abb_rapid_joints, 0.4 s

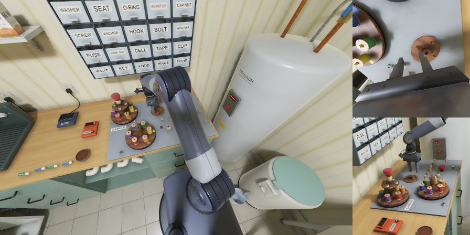R joints -18 53 59 0 68 -65, 609 184 93, -1 0 -100, 99 -11 -1, 42. Torso joints 560. Base. Camera 23 145 700, 61 -13 -78, -20 -98 1
MoveAbsJ [-18.2,53.3,59.2,0.2,67.6,-65.5], vmax, fine, tool0;
g_MoveTo 41.7;
Set_torso [560.1];
Set_base [0.0,0.0,0.0];

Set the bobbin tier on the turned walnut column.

MoveAbsJ [-14.8,60.7,50.6,-0.2,68.4,-70.0], vmax, fine, tool0;
